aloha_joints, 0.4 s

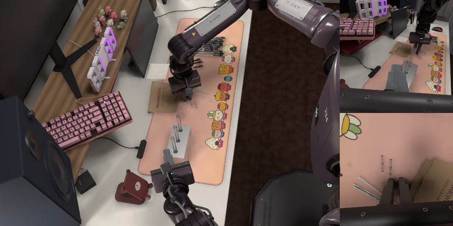R joints 100 35 -120 79 -66 12 16, 557 -240 765, 0 0 -100, 87 49 0, 10. L joints 96 69 -114 114 -5 17 -103, 536 92 935, 41 -85 -34, -90 -43 0, 0. Torso joints 620. Base. Camera 309 517 1837, 23 -52 -82, -97 -22 -13
[1.679, 1.199, -1.994, 1.989, -0.086, 0.299, -1.791, 0.00, 1.741, 0.612, -2.103, 1.384, -1.161, 0.213, 0.271, 0.09, 0.620, 0.000, 0.000, 0.000]

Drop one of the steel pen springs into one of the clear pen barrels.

[1.679, 1.198, -1.994, 1.988, -0.086, 0.299, -1.791, 0.00, 1.740, 0.612, -2.103, 1.383, -1.160, 0.212, 0.270, 0.00, 0.620, 0.000, 0.000, 0.000]
